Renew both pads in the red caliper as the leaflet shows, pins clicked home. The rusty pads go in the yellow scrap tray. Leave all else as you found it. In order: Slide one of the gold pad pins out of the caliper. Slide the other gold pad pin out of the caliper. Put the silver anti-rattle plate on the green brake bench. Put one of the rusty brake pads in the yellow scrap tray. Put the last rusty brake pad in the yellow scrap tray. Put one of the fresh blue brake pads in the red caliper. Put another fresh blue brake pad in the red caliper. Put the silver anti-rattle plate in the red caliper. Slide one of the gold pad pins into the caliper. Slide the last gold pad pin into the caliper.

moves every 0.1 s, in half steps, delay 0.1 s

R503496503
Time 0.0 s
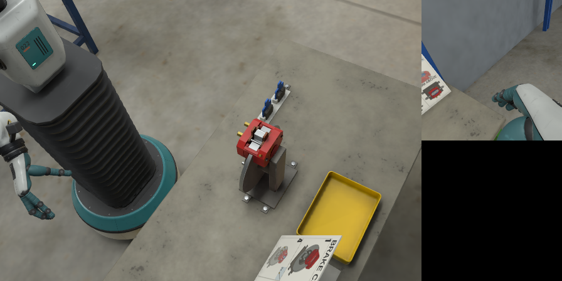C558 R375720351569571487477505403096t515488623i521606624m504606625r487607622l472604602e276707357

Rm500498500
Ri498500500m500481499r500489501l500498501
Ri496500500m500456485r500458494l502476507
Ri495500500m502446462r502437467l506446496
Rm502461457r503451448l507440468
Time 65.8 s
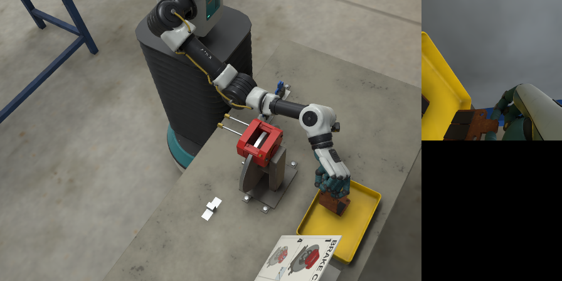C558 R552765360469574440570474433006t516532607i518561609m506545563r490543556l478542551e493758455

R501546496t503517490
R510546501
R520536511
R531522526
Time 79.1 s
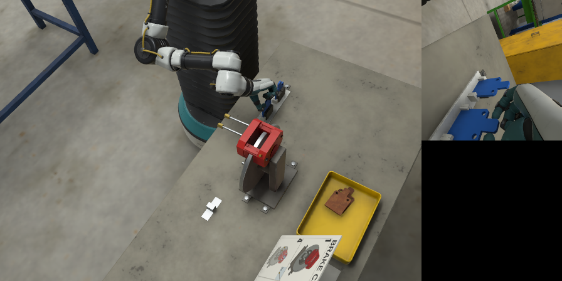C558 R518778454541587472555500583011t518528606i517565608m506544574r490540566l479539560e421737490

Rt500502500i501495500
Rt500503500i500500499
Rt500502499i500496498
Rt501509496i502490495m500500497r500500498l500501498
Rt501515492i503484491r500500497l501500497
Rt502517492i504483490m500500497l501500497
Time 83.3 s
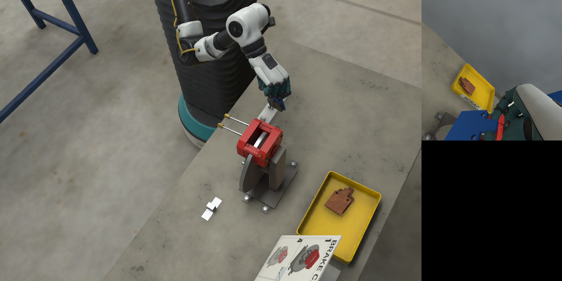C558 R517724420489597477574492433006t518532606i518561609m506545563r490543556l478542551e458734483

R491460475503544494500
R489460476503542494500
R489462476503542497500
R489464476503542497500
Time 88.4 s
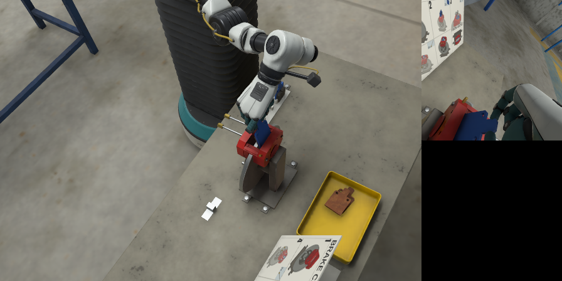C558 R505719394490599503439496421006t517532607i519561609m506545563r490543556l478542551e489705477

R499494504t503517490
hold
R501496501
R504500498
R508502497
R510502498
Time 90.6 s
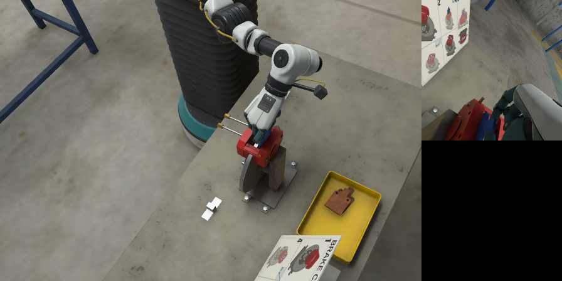C558 R510727391490599503439496421006t518531607i519561609m506545563r490543556l478542551e492703478

R500508503
R500508503
R500508503
R500504503
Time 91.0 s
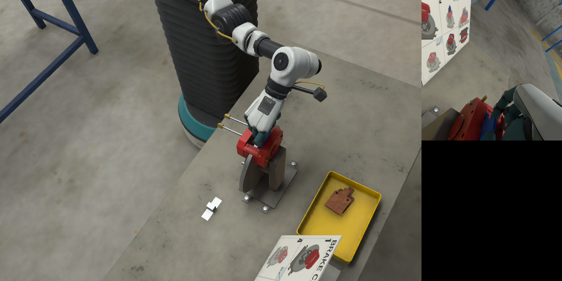C558 R510730391490600502439496421006t518531607i519561609m506545563r490543556l478542551e491704478

hold
Rt504517490
hold
hold
R500496503
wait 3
Rt502513494i502486492
Rt501504498i501496498
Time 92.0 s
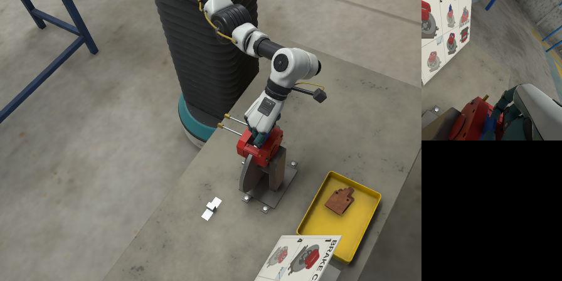C558 R509731391490600502439496421006t518531607i519561609m506545563r490543556l478542551e491705478

Rt500499500i500501500
Rt500496500i500503500
Rt500494500i500506499m500500501
Rt500491500i499510498m500499505r500499502l500499501
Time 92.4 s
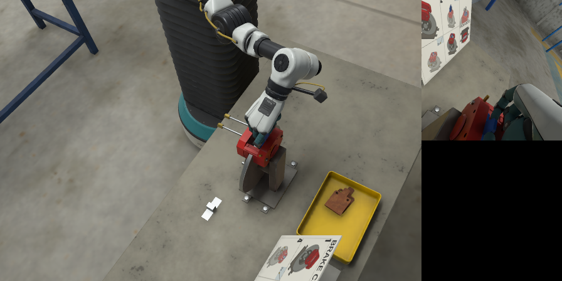C558 R510731391491600502439496421011t517529607i518564609m506545563r490543556l478542551e491705478

Rt500496500i499507499m500500506r500498506l501498505
Ri499502500m500500506r500498505l500498504
Rm500500506r500497504l501498506
Rm500499505r500498503
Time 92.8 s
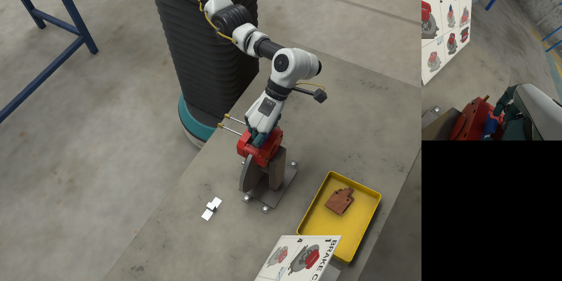C558 R510731391491600502439496421019t517523607i517571608m506544570r490541561l478540555e491705478

Rr500499503l501500504
Rl500500502
hold
Rr500501501
R499490504r500501501
R499480504r500501501
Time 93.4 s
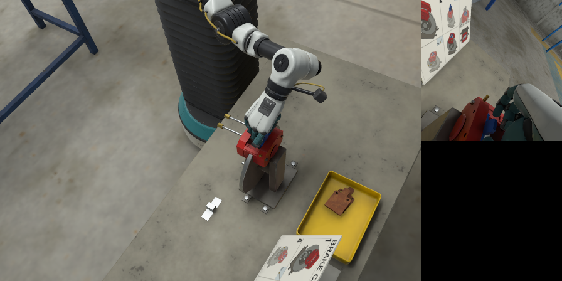C558 R510731391491600502439496421018t517524607i517570608m506543574r490539565l479539559e491705478

R500466506500498500500
R505456507500496500500r500500501
R510458510499486501500
R517468514499476504500
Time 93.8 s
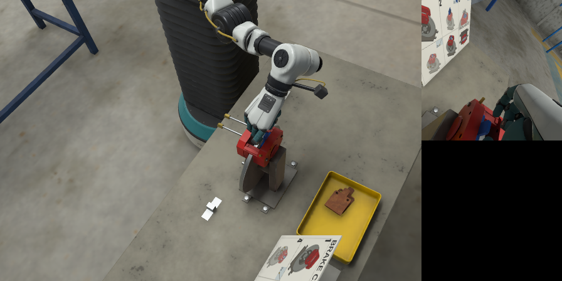C558 R510726391490600502439496421018t517524607i517570608m506543574r490540566l479539560e492703478

R522484520497466506500
R526490524496462507500
R525496529496458507500
R522498532496458507500
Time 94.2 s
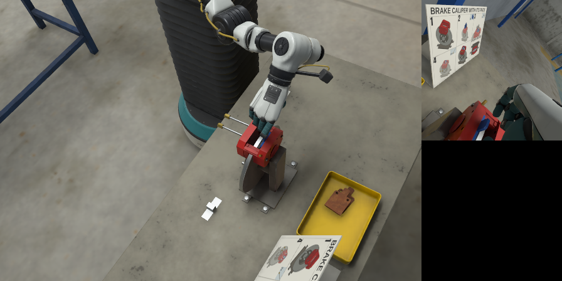C558 R514722394487599499456493410018t517524607i517570608m506543574r490540566l479539560e492708480

R520502535495458506500
R517504535493458507500
R514506538496458507500
R513508539496456507500
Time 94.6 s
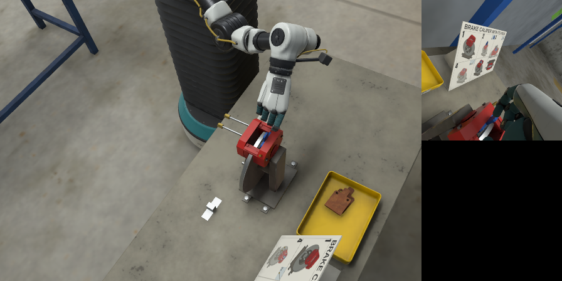C558 R518723400484598491483488402018t517524607i517570608m506543574r490540566l479539560e489718484

R511512541496456507500
R509516541495456506500
R509518541495458506500
R507518542496458504500
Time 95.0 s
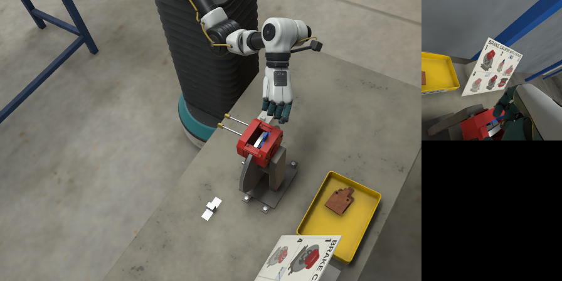C558 R520726406482597483513485402018t517524607i517570608m506543574r490540566l479539560e483728488

R507520542496458504500
R506522544496456504500
R507524542496456504500
R507524545497458506500
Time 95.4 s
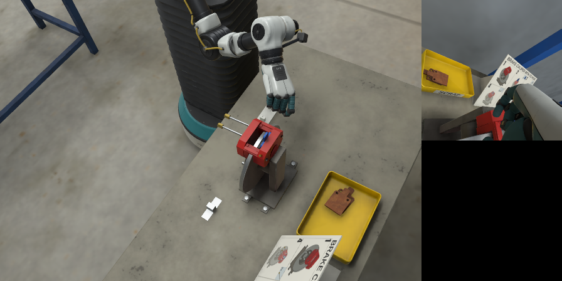C558 R522730414485596475540483410018t517524607i517570608m506543574r490540566l479539560e475737492

R507524545497458506500
R509524546497458503500
R509524546497456503500
R509526546496456504500
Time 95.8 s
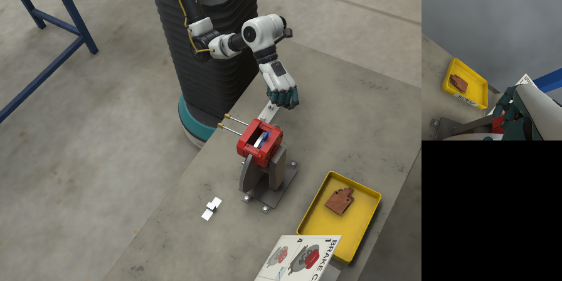C558 R524735421490595469564483425018t517524607i517570608m506543574r490540566l479539560e467743495

R509526546496456504500
R509526546496456504500
R509526546494456503500
R509526546494458503500
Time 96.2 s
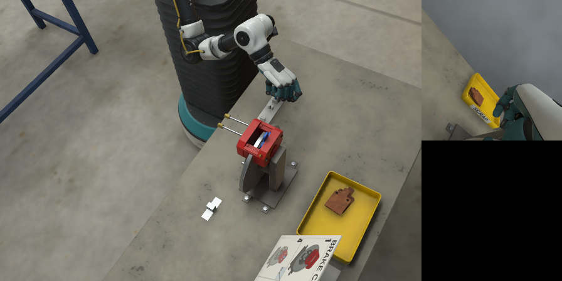C558 R526741430496593465584484448018t517524607i517570608m506543574r490540566l479539560e457747497

R507528548493458505500
R507526548493458505500
R506528549494456503500
R506526549494456503500
